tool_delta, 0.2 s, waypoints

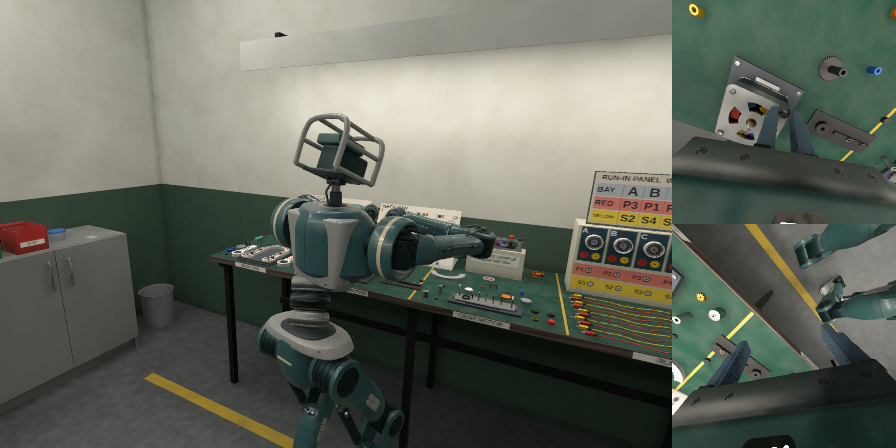R 227 485 1283, 2 100 1, -84 2 -55, 100. L 163 523 1545, 2 100 1, 97 -2 -25, 17. Base. Camera 611, 0 23 97, 100 -2 0

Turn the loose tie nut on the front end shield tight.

R500500500 L500500501500501459500
